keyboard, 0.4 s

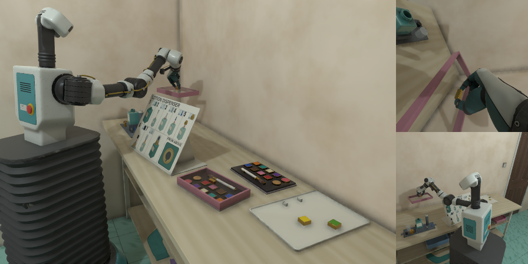R -126 272 1771, 37 88 29, -62 0 78, 12, tips 15 28 124, 15 65 125, 7 44 63, -10 42 56, -22 42 51. Base. Camera 534, 0 30 95, 100 -1 0

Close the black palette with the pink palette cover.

> x12 B -36 -56 -2.7
